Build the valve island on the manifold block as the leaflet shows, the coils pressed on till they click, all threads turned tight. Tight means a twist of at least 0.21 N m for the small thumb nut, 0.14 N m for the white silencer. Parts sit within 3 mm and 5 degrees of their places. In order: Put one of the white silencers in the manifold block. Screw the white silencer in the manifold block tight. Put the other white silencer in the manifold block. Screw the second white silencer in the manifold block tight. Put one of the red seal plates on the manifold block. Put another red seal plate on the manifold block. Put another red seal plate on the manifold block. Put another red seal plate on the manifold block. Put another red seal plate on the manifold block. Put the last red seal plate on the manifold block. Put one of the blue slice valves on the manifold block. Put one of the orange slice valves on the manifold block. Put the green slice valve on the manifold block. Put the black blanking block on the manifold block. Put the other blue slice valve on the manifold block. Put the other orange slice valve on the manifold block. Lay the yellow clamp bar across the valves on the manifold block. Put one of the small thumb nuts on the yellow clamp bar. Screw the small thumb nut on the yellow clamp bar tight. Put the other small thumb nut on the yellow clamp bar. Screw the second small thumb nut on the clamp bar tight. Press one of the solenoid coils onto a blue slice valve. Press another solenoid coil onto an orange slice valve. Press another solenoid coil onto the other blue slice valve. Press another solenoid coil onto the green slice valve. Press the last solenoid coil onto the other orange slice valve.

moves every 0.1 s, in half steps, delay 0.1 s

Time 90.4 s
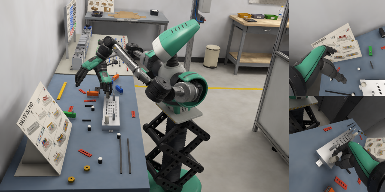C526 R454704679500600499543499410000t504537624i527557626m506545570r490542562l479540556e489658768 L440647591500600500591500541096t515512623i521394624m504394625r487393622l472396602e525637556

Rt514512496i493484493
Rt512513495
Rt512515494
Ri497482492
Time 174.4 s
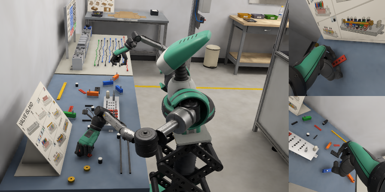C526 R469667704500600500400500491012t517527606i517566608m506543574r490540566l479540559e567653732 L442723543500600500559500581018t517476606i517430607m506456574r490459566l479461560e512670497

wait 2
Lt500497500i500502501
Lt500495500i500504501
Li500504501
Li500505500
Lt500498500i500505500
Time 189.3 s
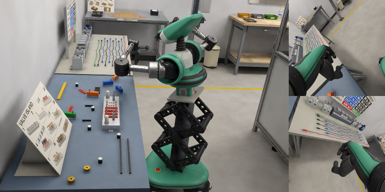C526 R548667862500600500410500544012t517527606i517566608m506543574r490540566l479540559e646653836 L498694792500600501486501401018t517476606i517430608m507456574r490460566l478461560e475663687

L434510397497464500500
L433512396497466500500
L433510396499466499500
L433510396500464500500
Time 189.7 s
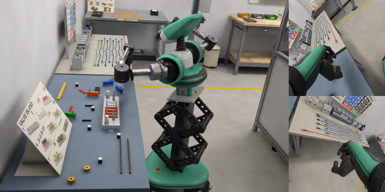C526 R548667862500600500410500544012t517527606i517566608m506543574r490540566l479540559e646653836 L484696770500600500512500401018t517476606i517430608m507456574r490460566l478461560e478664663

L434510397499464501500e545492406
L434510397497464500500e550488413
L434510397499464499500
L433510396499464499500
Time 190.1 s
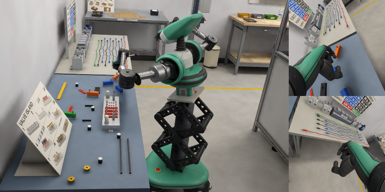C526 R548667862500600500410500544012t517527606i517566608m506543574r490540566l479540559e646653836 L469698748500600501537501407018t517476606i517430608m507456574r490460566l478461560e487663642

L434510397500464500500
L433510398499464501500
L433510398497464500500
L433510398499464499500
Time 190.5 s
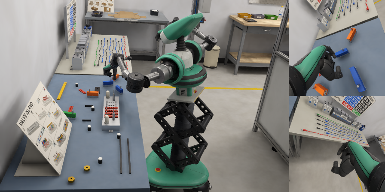C526 R548667862500600500410500544012t517527606i517566608m506543574r490540566l479540559e646653836 L455701727500600501560501420018t517476606i517430608m507456574r490460566l478461560e499662628

L434510397500464500500
L433510396499464501500
L433510396499464501500
L434512397499464501500
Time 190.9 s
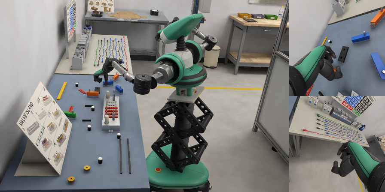C526 R548667862500600500410500544012t517527606i517566608m506543574r490540566l479540559e646653836 L440703705500600500579500439018t517476606i517430608m507456574r490460566l478461560e509660620

L436516398500466500500
L434522400500466500500
L434526400499464501500
L434528400499464501500
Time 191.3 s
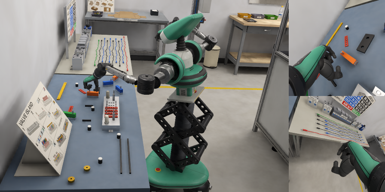C526 R548667862500600500410500544012t517527606i517566608m506543574r490540566l479540559e646653836 L426706684501600501592500461018t517476606i517430608m507456574r490460566l478461560e513659618

L437528400499464501500
L437528402499466501500
L441526411499468501500
L450522425499472501500
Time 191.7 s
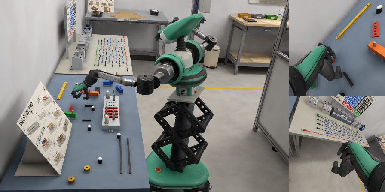C526 R548667862500600500410500544012t517527606i517566608m506543574r490540566l479540559e646653836 L412712663500600501599500486018t517476606i517430608m507456574r490460566l478461560e511659619

L463516442499480501500
L474510463499486501500
L486504479
hold
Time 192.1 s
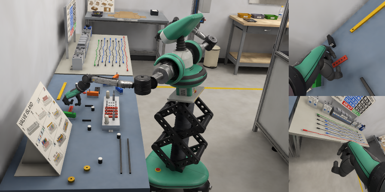C526 R548667862500600500410500544012t517527606i517566608m506543574r490540566l479540559e646653836 L403716650500600500600500502018t517476606i517430608m507456574r490460566l478461560e508661621

hold
L499500501500500500500
hold
hold
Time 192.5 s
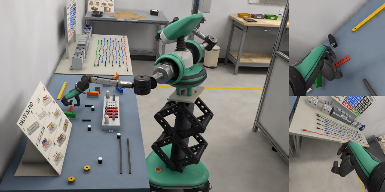C526 R548667862500600500410500544012t517527606i517566608m506543574r490540566l479540559e646653836 L403717649500600500600500503018t517476606i517430608m507456574r490460566l478461560e508661621

hold
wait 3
L501498499
hold
hold
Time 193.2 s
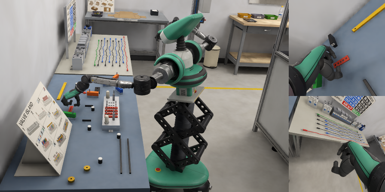C526 R548667862500600500410500544012t517527606i517566608m506543574r490540566l479540559e646653836 L403716649500600500600500503018t517476606i517430608m507456574r490460566l478461560e508661621

hold
L496512504
L492524509500502500500
L493528507
L499524501
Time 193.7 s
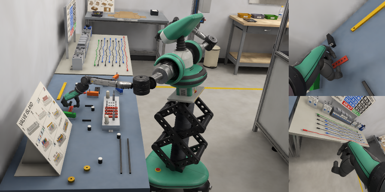C526 R548667862500600500410500544012t517527606i517566608m506543574r490540566l479540559e646653836 L402720650500600500600500502018t517476606i517430608m507456574r490460566l478461560e507662622

L500518500
L503512500
hold
L500502500
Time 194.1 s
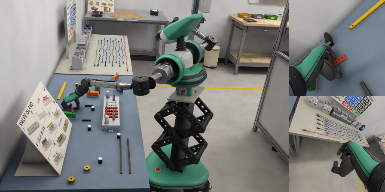C526 R548667862500600500410500544012t517527606i517566608m506543574r490540566l479540559e646653836 L402723650500600500600500502018t517476606i517430608m507456574r490460566l478461560e506663622

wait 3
Lt501495500i501505500
hold
Li500505500
Lt500498500i500505500
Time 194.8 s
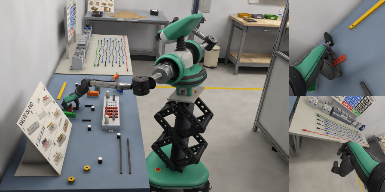C526 R548667862500600500410500544012t517527606i517566608m506543574r490540566l479540559e646653836 L402723650500600500600500502012t518472606i518434607m507456574r490460566l478461560e506663622

hold
Lt500498500i501505500
Lt500497500i501505500
Lt500501500i500501500
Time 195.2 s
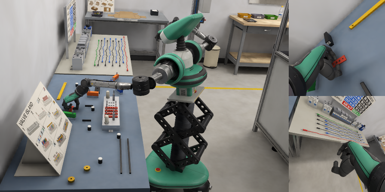C526 R548667862500600500410500544012t517527606i517566608m506543574r490540566l479540559e646653836 L402723650500600500600500502008t518470607i518439608m507456574r490460566l478461560e506663622

Lt500498498i500502498m500500499r500500499l500499498
Lm500500497r500500497l501500497
L500496500t501495498i501504498l501500497
L500486500t500496499m500500497r500500497l501500497
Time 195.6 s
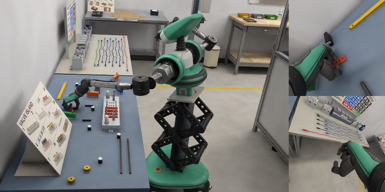C526 R548667862500600500410500544012t517527606i517566608m506543574r490540566l479540559e646653836 L402723650500600500600500502007t518470606i518438607m507456572r490460564l479461558e506663622

L500476500i501506498m500500497r500500497
L501472499t500495498i501507498m500500497r500500497l500500498
L501472499t500494497i501508497m500500497r500500497l500499498
L500474500
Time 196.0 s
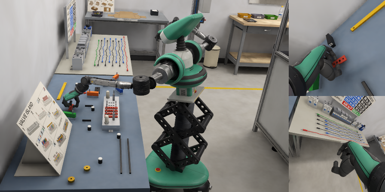C526 R548667862500600500410500544012t517527606i517566608m506543574r490540566l479540559e646653836 L402719650500600500600500502007t518469607i518439608m507456568r490460561l479461555e506662622

L499482501m500500497r500499498l500499498
hold
Lm500500497r500499498l500499498
hold
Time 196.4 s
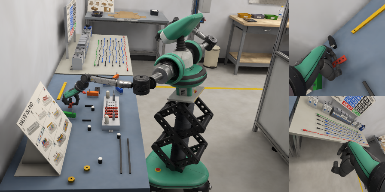C526 R548667862500600500410500544012t517527606i517566608m506543574r490540566l479540559e646653836 L402716650500600500600500502007t518469607i518439608m507456564r490459558l478459552e507662622

hold
L513496509500510500500m500499499r500499499l500499499
L529494518500520500500
L545488528500532500500
L557484533500540500500r499498499
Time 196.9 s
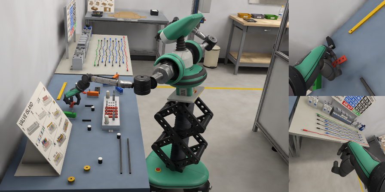C526 R548667862500600500410500544012t517527606i517566608m506543574r490540566l479540559e646653836 L404715652500600500600500495007t518469607i518439608m507455563r490458556l478458551e509661620

L564482534500546500500
L568482532501548499500
L568484527501550499500
L569484522501550499500
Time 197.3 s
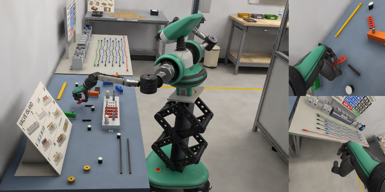C526 R548667862500600500410500544012t517527606i517566608m506543574r490540566l479540559e646653836 L417712659500600499593500464007t518469607i518439608m507455563r490457556l478458551e517656616

L570482515501550499500
L570482509501550499500
L570482504501550499500e540498488
L571482499501550499500
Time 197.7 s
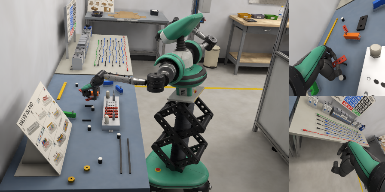C526 R548667862500600500410500544012t517527606i517566608m506543574r490540566l479540559e646653836 L432708662499600499575500433007t518469607i518439608m507455563r490457556l478458551e526653612

L572484495501550499500
L572486490501550499500
L573490482501550499500
L571496478501550499500
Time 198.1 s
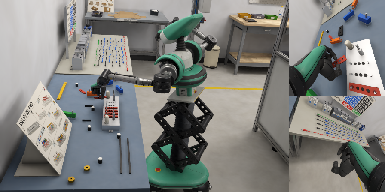C526 R548667862500600500410500544012t517527606i517566608m506543574r490540566l479540559e646653836 L447705661499600500546500411008t518469607i518439608m507455563r490457556l478458551e535652610

L565500476500546497500
L557502476500538497500
L540510483500528497500
L524516489501518499500
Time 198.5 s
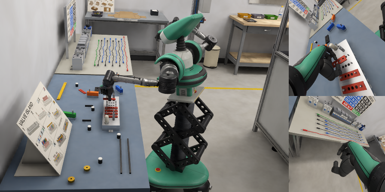C526 R548667862500600500410500544012t517527606i517566608m506543574r490540566l479540559e646653836 L461705656499600500516500401008t518469607i518439608m507455563r490457556l478458551e542652609

L511514494
L504506496
L501500499499500499500
hold
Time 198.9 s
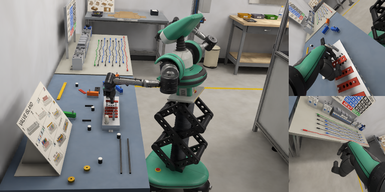C526 R548667862500600500410500544012t517527606i517566608m506543574r490540566l479540559e646653836 L464707654500600501508501400008t518469607i518439608m507455563r490457556l478458551e543652609

L500500500
hold
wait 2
L499500499500502500500
L496504499500504500500
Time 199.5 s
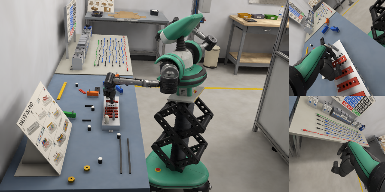C526 R548667862500600500410500544012t517527606i517566608m506543574r490540566l479540559e646653836 L464707654500600500508500400008t518469607i518439608m507455563r490457556l478458551e543652609

L494506497
L497508497
L500510500
L501510501
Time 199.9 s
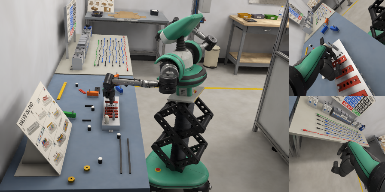C526 R548667862500600500410500544012t517527606i517566608m506543574r490540566l479540559e646653836 L463709654500600500506500400008t518469607i518439608m507455563r490457556l478458551e541653609

L500508500
L500506500
L500508500
L501510499
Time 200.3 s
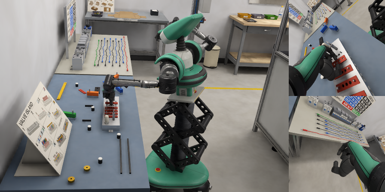C526 R548667862500600500410500544012t517527606i517566608m506543574r490540566l479540559e646653836 L463710654500600500506500400007t518469607i518439608m507455563r490457556l478458551e541653609

L501510499
L501508499
L500510500
L500512500
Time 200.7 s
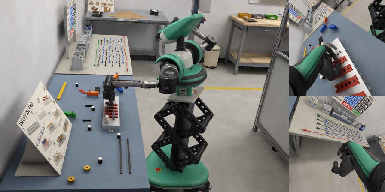C526 R548667862500600500410500544012t517527606i517566608m506543574r490540566l479540559e646653836 L463712654500600500506500400007t518469607i518439608m507455563r490457556l478458551e541653609

L500500500
hold
hold
hold
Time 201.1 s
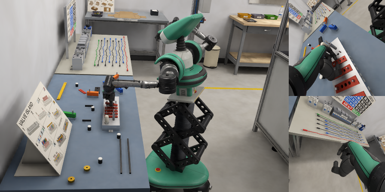C526 R548667862500600500410500544012t517527606i517566608m506543574r490540566l479540559e646653836 L463712654500600500506500400007t518469607i518439608m507455563r490457556l478458551e541653609

Lt499495498i502509495
hold
hold
L501504499
L501508499
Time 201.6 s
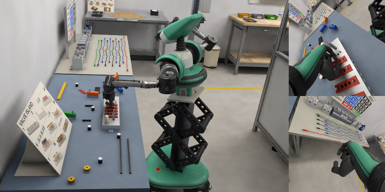C526 R548667862500600500410500544012t517527606i517566608m506543574r490540566l479540559e646653836 L463712654500600500506500400007t518469607i518439608m507455563r490457556l478458551e541653610

L501510499
L500514497
hold
L499500499
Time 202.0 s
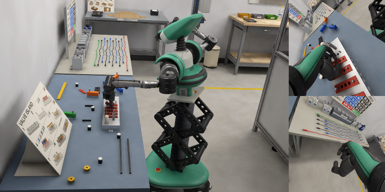C526 R548667862500600500410500544012t517527606i517566608m506543574r490540566l479540559e646653836 L463712654500600500506500400008t518469606i518438607m507455563r490457556l478458551e541653609

hold
hold
hold
hold
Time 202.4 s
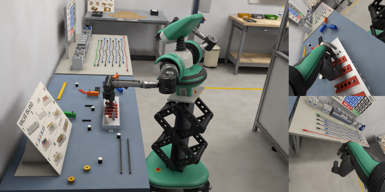C526 R548667862500600500410500544012t517527606i517566608m506543574r490540566l479540559e646653836 L463712654500600500506500400008t518469607i518439608m507455563r490457556l478458551e541653610

hold
L500492497
L501484499
L501476499
L500474500
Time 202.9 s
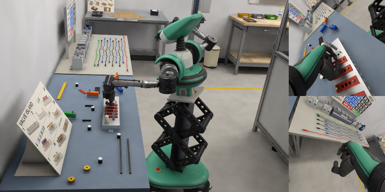C526 R548667862500600500410500544012t517527606i517566608m506543574r490540566l479540559e646653836 L463711654500600500506500400007t517469607i519440608m507455563r490457556l478458551e541652610

L500476500t501495498i500503500
L500482500
L500488500t500499502i499500504m500501512r500503510l501503509
Lt500499502i500502503
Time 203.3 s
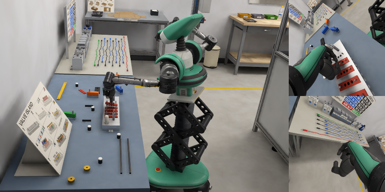C526 R548667862500600500410500544012t517527606i517566608m506543574r490540566l479540559e646653836 L463706654500600500506500400000t518462604i519447605m507455563r490457556l478458551e542652609

Lt500498502
Lt500496501
L499498501500500494500t500495500
L496496502498500487500t500499499i500503499
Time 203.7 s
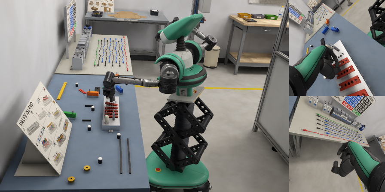C526 R548667862500600500410500544012t517527606i517566608m506543574r490540566l479540559e646653836 L463706654500600500506500400000t518460607i519448609m507456574r490460566l479461560e542652609

L493492502499500483500t500498498i500504498m500500498r500500498l500500498
L492488503499500483500i501504498m500500497r500500497
L494490503498500487500m500500497l501500497
L499496501500500494500m500500497r500499498
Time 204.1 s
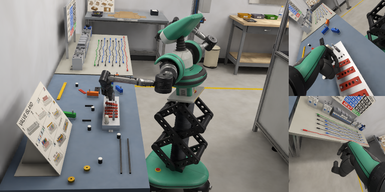C526 R548667862500600500410500544012t517527606i517566608m506543574r490540566l479540559e646653836 L462704654512599499506498400000t517460606i519449608m507456572r490460563l478461558e536653610

Lm500500497r500499498l500499498
hold
hold
Li500502498m500500499r500500499
hold
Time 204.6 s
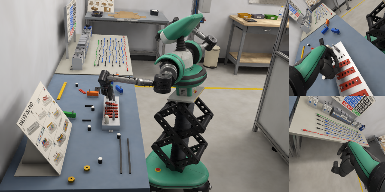C526 R548667862500600500410500544012t517527606i517566608m506543574r490540566l479540559e646653836 L462704654513599499506498400000t517460606i520449608m507456569r490459561l478460555e535653610

L499498499500500497500t500498498
L497494500499500489500t500499499
L494490500498502482500
L493490502498502479500
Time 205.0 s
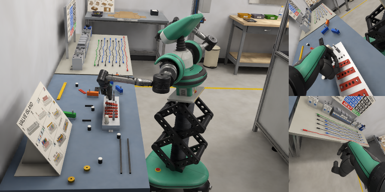C526 R548667862500600500410500544012t517527606i517566608m506543574r490540566l479540559e646653836 L462703654518598499506498400000t517460606i519449608m507456568r490459561l478460555e533653611

L492490500498502479500
L494494500498502485500i501501499
hold
L500504500
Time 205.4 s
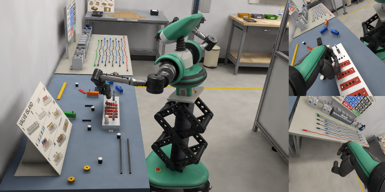C526 R548667862500600500410500544012t517527606i517566608m506543574r490540566l479540559e646653836 L461701654531595497504495400000t517460606i520449608m507456568r490459561l478460555e525655613

L500506500i500502499
L500508500
L500508500
L500508500
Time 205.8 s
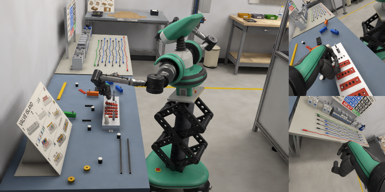C526 R548667862500600500410500544012t517527606i517566608m506543574r490540566l479540559e646653836 L461703654530595497504495400000t517460606i520449608m507456568r490459561l478460555e525655613

L500508500
L501508501
L500508500
L500508500
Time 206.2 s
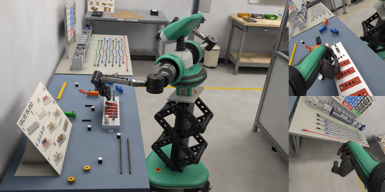C526 R548667862500600500410500544012t517527606i517566608m506543574r490540566l479540559e646653836 L461705654530595497504495400000t517460606i520449608m507456568r490459561l478460555e525655613

L500508500
L501506499
hold
hold
